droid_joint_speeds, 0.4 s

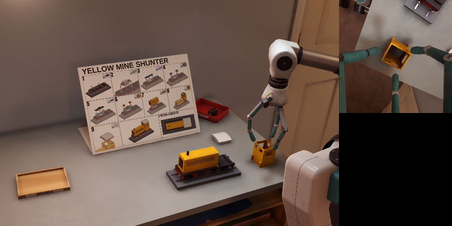R joints 104 63 -85 115 -82 99 -118, 446 -232 93, 0 1 -100, 99 -15 0, 73, tips 0 -43 199, 37 22 200, -37 21 200. Torso joints 263. Camera -419 768 878, 72 -50 -48, -54 -84 5

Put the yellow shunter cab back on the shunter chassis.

[-0.08, 0.01, -0.03, 0.02, -0.08, -0.08, -0.01, 0.58, 0.000, 0.000, 0.000, 0.000, 0.000, 0.000, 0.000, 0.000, 0.000, 0.000]
